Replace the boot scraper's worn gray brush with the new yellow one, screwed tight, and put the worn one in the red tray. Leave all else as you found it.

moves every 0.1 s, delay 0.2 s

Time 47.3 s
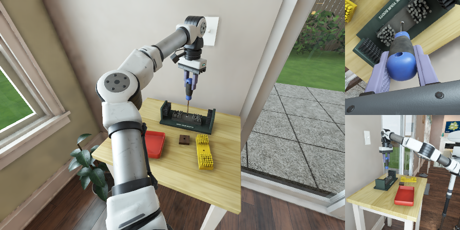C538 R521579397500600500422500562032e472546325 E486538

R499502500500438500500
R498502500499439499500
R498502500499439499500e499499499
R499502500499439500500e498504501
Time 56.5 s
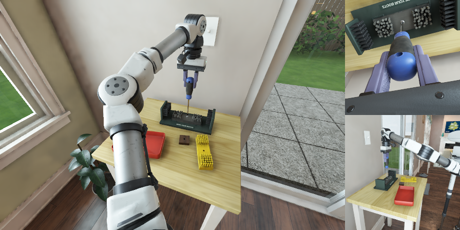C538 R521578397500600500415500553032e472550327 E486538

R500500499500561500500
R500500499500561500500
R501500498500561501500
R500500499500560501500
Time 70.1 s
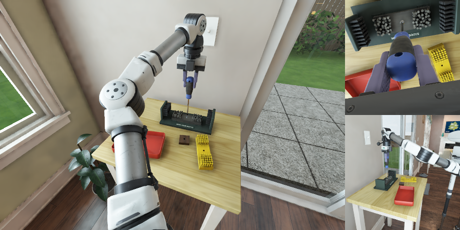C538 R520578395500600500591500459032e471554329 E486538

R501503499500454500500
R501502500500442500500
R501502500500439500500
R501502501500438499500
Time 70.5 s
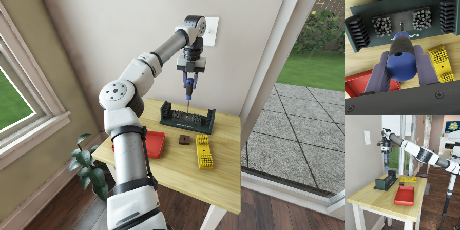C538 R521579395500600500599500485032e470553328 E486538

R501502501500438499500
R501502501499439499500
R501502501499439499500
R500502501500438500500
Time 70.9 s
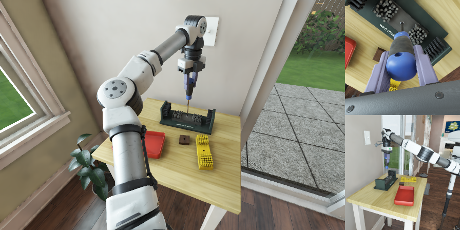C538 R521579396500600500567500574032e471551327 E486538

R500502502500438500500
R500502502500439499500
R499502502500439499500e500499500
R499502501500438499500
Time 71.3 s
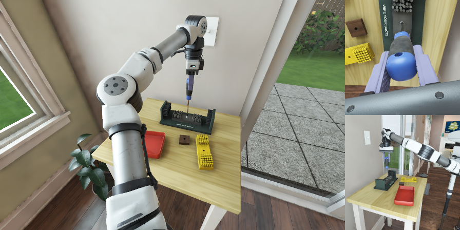C538 R521579396500600500497500600032e471549327 E486538

R499502501499438499500
R499502501499439500500
R499502501499439500500
R499502500500438500500
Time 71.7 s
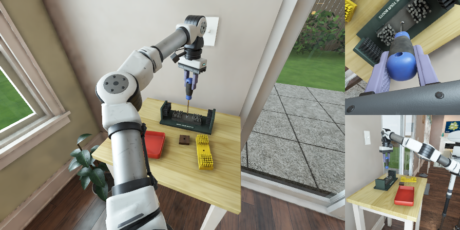C538 R521579397500600500415500553032e472546326 E486538

R498502500500438500500
R498502500500439499500
R499502500500439499500
R499502499500438500500
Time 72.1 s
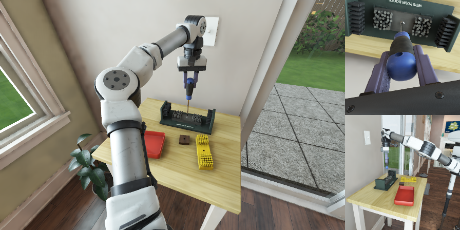C538 R520579397500600500405500469032e472543324 E486538

R499502499499438500500e499501500
R499501499499439500500e498505502
R500501500500439499500
R500501499500438500500
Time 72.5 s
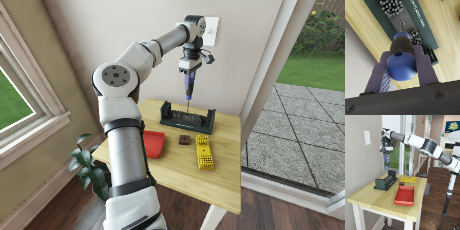C538 R520579396500600500453500412032e472542323 E486538

R500501499500443500500
R500501499500464500500
R500501500500486500500
hold
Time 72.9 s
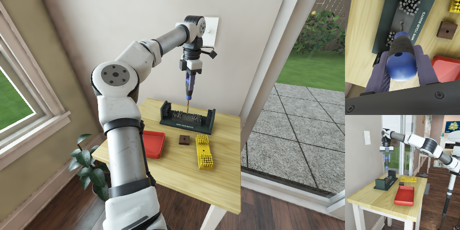C538 R520579396500600500543500410032e472540322 E486538

hold
R500499500500500500507
R500495500
R500488500
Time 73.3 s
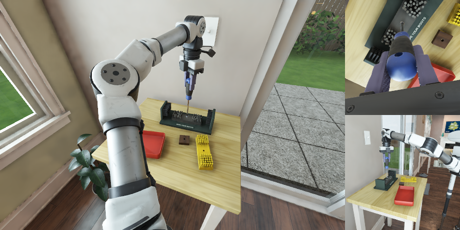C538 R520579396500600500548500412032e472540322 E486538

R499483501500504500500
R493483507503517499500
R486486514505532498500
R480492518508544497500e486515504
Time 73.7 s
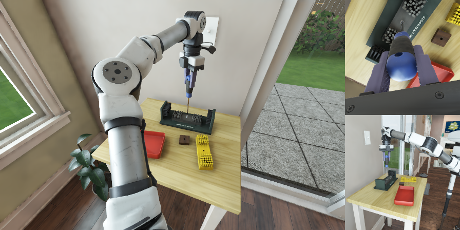C538 R520574396500600500544500410032e473538322 E486538

R478497520510550498500e481518504
R477500522511552500500e482516502
R478498522512552501500
R478499521513552503500
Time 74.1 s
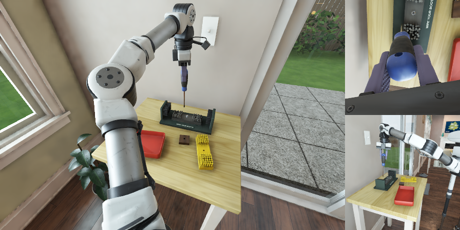C538 R513571403506599509491509401032e469543323 E486538

R477500521515552504500
R474502520516552506500
R469504518517551507500
R461511514517550508500
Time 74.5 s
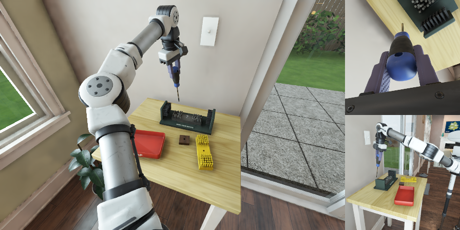C538 R502571413515597521420524445032e461549323 E486538

R453517510517548509500
R446523505516542509500
R444527501515536509500
R447528498513531508500
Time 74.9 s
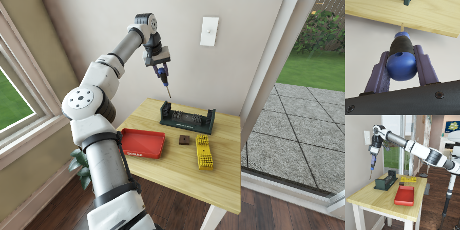C538 R487575418522593530402520507032e452555320 E486538

R453527497511526507500
R469527497507516505500
R483527495504507503500
R487525487501502502500
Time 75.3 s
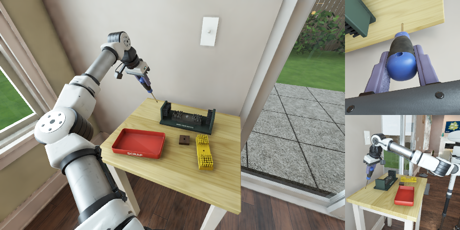C538 R464588417527589537417502556032e435567311 E486538

R483522478
R481524475498500500507
R483526476497500501500
R485529479
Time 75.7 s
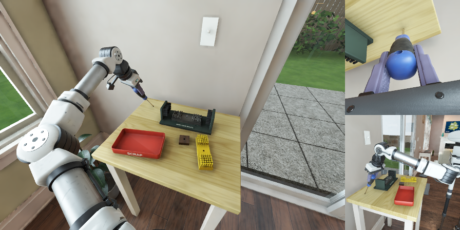C538 R458597412527588539419499558033e428572305 E486538

R486531481
R488534484498500501500
R490534487
R493531490
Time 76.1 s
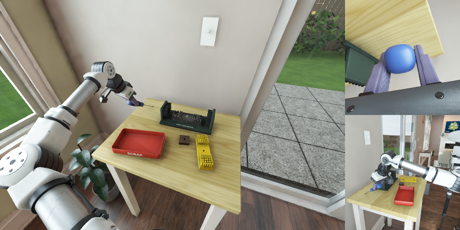C538 R451610402527589537419500558033e420581294 E486538

R495527493
R497523496
R498521498
R499518498
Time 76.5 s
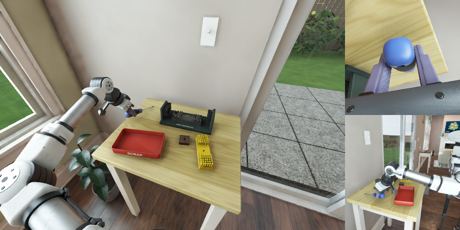C538 R449621399526589537419500558033e418586290 E486538

R499515499
R500509500
R500504500
hold
